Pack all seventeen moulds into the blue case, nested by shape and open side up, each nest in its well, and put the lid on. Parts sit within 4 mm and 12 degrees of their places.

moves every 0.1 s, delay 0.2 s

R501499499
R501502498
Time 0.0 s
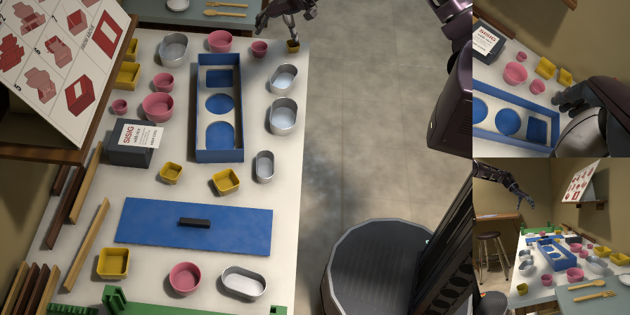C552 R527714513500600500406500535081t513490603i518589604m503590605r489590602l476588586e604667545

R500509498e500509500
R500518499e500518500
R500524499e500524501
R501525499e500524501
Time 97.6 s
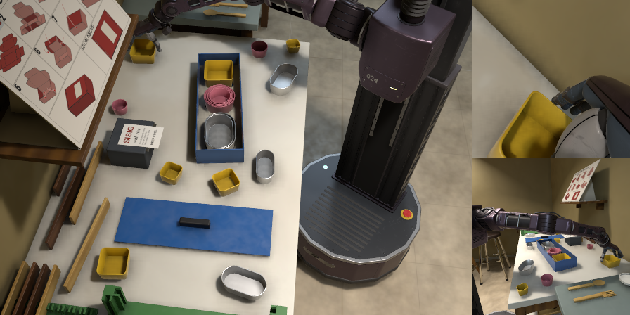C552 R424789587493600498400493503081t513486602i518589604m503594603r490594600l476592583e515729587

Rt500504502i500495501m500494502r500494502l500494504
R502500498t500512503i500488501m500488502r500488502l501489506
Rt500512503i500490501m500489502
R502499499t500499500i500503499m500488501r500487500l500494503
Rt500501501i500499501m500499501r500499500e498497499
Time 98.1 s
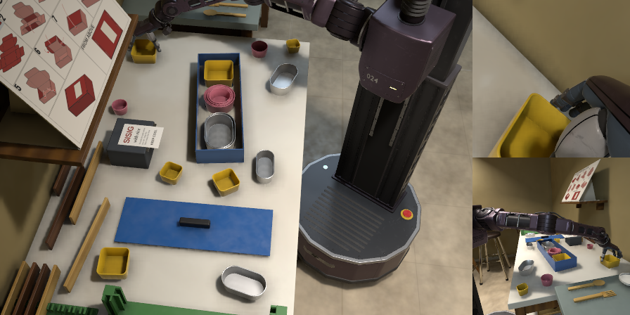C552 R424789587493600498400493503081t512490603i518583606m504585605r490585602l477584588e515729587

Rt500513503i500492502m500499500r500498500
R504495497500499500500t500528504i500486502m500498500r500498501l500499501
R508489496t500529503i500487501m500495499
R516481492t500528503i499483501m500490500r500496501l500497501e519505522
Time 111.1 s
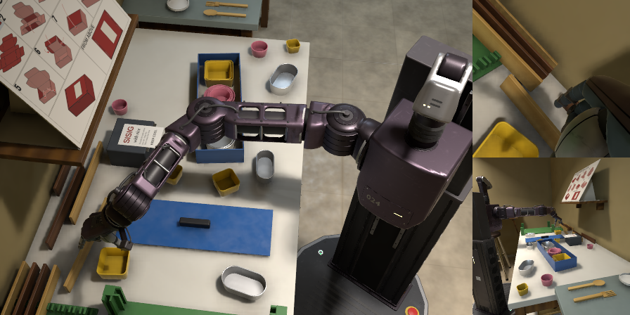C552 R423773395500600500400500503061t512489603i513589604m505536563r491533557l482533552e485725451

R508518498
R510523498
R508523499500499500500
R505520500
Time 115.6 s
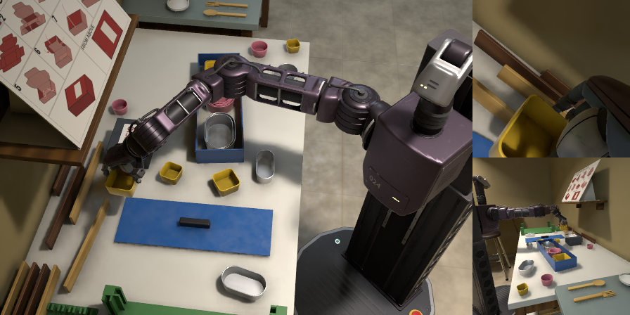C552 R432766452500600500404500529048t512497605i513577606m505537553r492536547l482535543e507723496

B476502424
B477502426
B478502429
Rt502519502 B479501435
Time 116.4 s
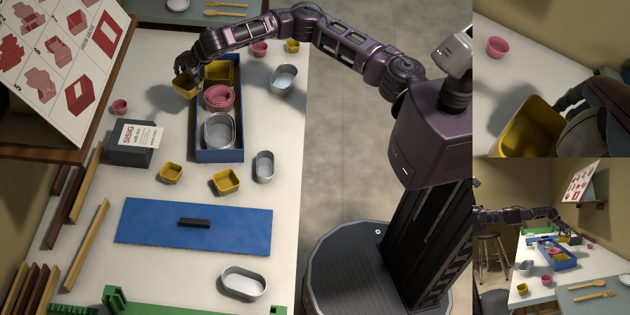C552 R471766533500600500424500566048t513497605i513577606m505537553r492536547l482535543e555723541

B495500485
hold
hold
hold
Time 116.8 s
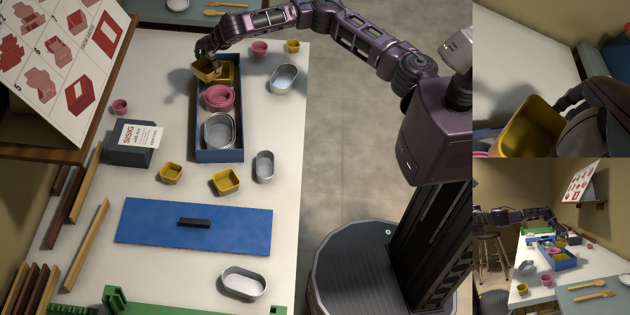C552 R480766544500600500429500571048t513497605i513577606m505537553r492536547l482535543e563723546

hold
hold
R502499500500498500500
R502500501500496500500
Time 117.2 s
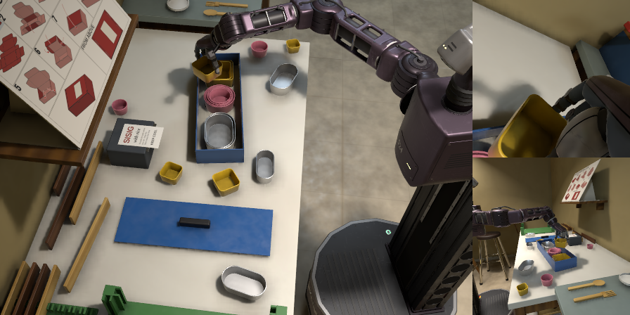C552 R480766544500600500429500570048t513497605i513577606m505537553r492536547l482535543e563723545

R503501504500493500500
R505502507500490500500
R506503509500486501500
R507503510500484501500
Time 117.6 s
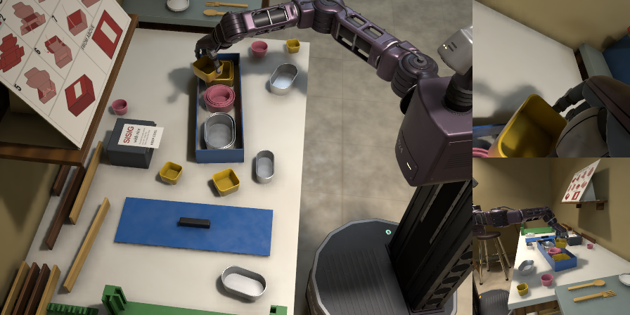C552 R480766545501600500424501565048t513497605i513577606m505537553r492536547l482535543e565723547

R507503511500483500500t500518502
R507503511500482500500
R507504511500482500500
R507505511500482500500
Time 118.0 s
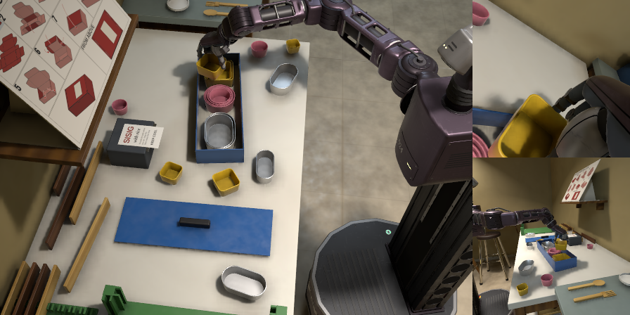C552 R483768550500600500411500545048t513497605i513577606m505537553r492536547l482535543e572724552

R507504511500483500500
R507503511500483501500
R506503510500484501500
R505503509500486500500
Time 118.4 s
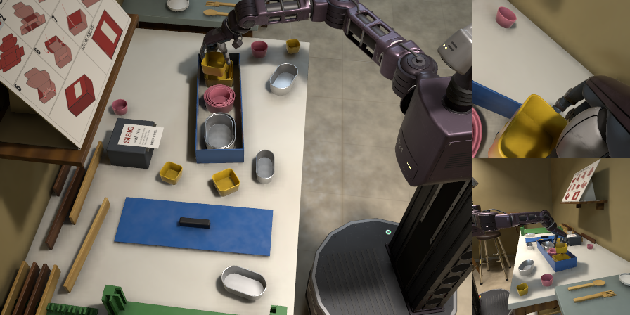C552 R485770555500600500402500521048t513497605i513577606m505537553r492536547l482535543e576725554

R504502506500489500500
R504502504500492500500
R503501503500495500500
R502500501500496500500
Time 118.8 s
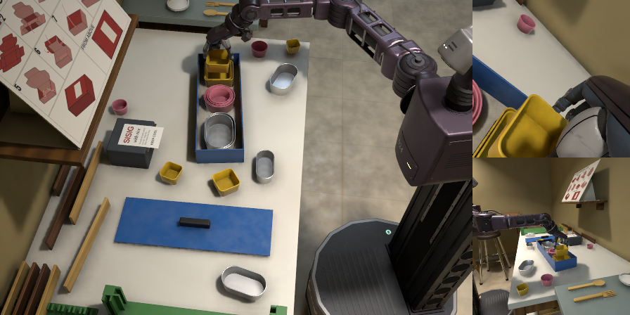C552 R487772558500600500400500502048t513497605i513577606m505537553r492536547l482535543e577726555

hold
hold
hold
R499504499501500500500
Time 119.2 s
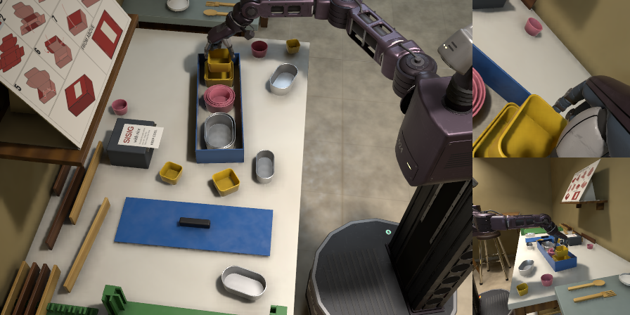C552 R488772559500600499400500497048t513497605i513577606m505537553r492536547l482535543e577726555

R498511498
R498517498501501499500
R500519499
R502517501
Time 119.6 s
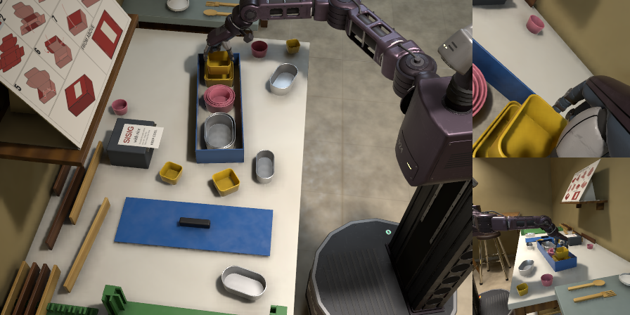C552 R487777559500600500400500497048t513497605i513577606m505537553r492536547l482535543e576727554

R504513503t499518502
R504509502
R503505501
hold
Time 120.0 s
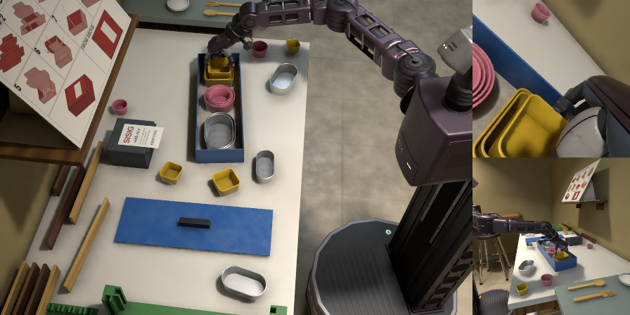C552 R488783560501600501400501498048t512496605i513576606m505537553r492536547l482535543e576729554

R501500499
R499499497
R497499495
hold
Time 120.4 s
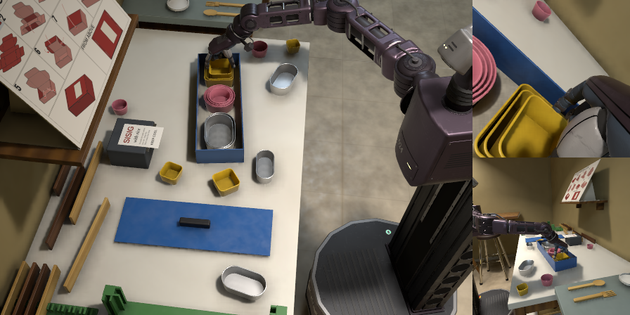C552 R488784560501600501400501498048t511496605i513576606m505537553r492536547l482535543e576729554

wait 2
Rt501514502i501486500
R501498499t500505501i500495500
R501497499t500499500i500501500
R501497499t500497499i500503500
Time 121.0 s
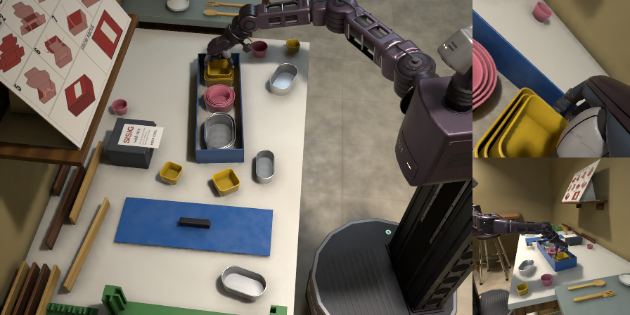C552 R487783559501600501400501498049t511496605i513577606m505537553r492536547l482535543e576729554

Rt500497499i500505500
Rt501496499i500510498m500499504r500500503l500500502
R500499499i500508498m500500505r500499503l500499503
Rm500500505r500498506l501498505
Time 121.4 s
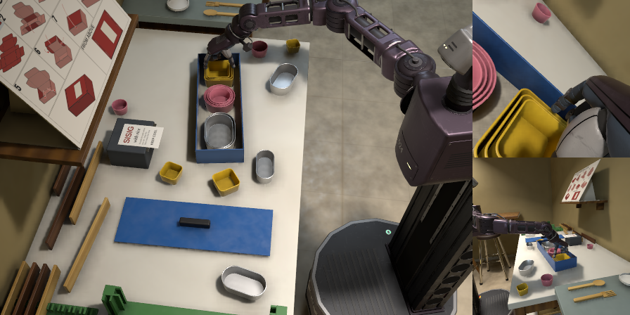C552 R487783559501600501400501498056t511492604i513584605m505537554r492536547l482535543e576729554

Rt501499500m500500505r500500504l500499502
Rm500500504r500500503l500500501
Rm500500503r500500502l500500501
hold
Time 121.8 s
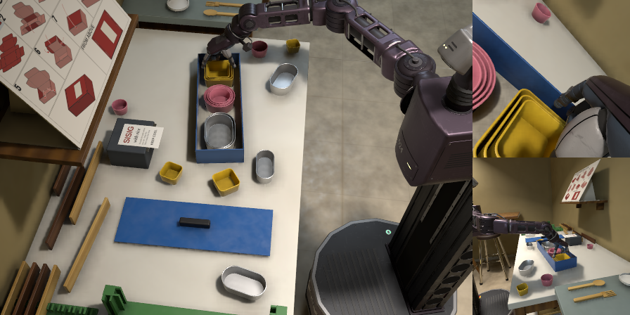C552 R487783559501600501400501498060t513490603i513589604m505537561r492535553l482533547e576729554

Rr500500502
Rr500500501l500500501
Rl500500501
Rl501500502
hold
Rl500500501
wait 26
R502494499t500501500i500499500
R503488499
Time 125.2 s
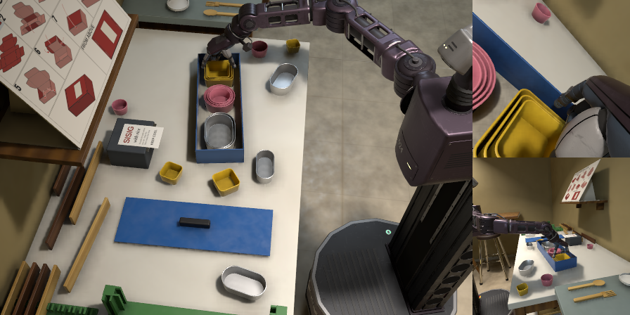C552 R487783559501600501400501498060t513490603i513589604m505537562r492534555l482533550e576729554

R509484498500502501500
R517484498500505500500
R530489497500508500500
R541495496500511500500
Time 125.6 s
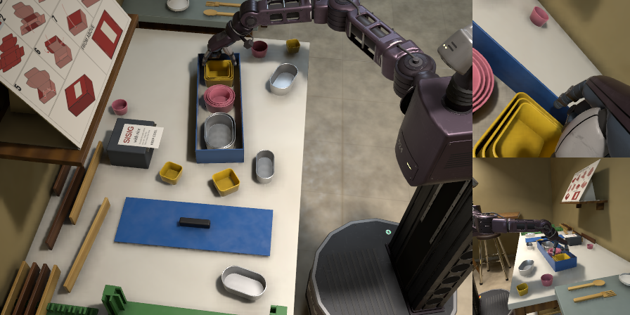C552 R489778559500600501400500500058t513491603i513587604m505537562r492534555l482533550e580727556

R550498495500513500500
R554500495500514500500
R555502494499515500500e549494508
R554505494499515500500e547497504
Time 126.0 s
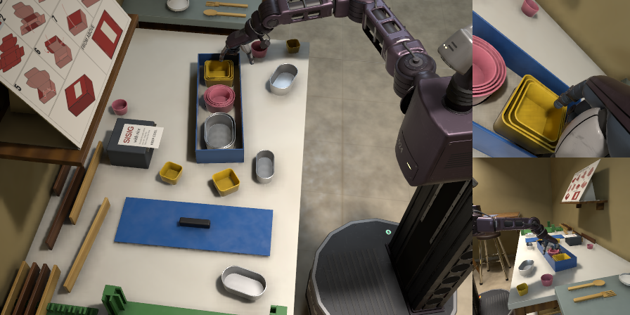C552 R507776558500600501401500517059t513491603i513588604m505537562r492534555l482533550e599723562

R548508495499513500500e540498501
R543511496500511499500e535497499
R534511496500509499500
R526509497499507499500
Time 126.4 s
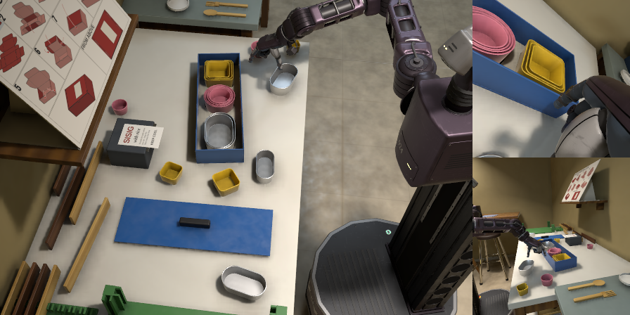C552 R529778556499600500407499536059t513491603i513588604m505537562r492534555l482533550e617722562

R517506498499505499500
R510503498500503500500
R505501499
hold
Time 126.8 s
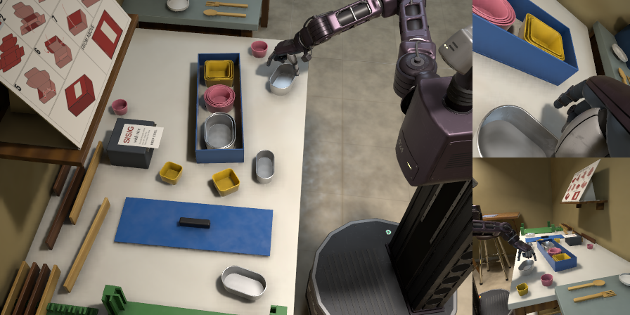C552 R539782555499600500411500545059t513491603i513588604m505537562r492534555l482533550e624721561

hold
R499500499
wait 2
R499500499
hold
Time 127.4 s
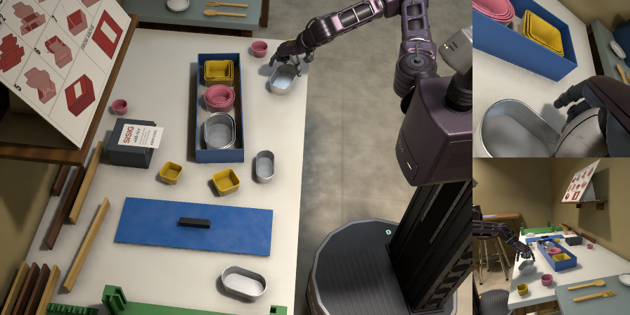C552 R540782555499600500411499545059t513491603i513588604m505537562r492534555l482533550e624721561

R499501499
hold
hold
hold
hold
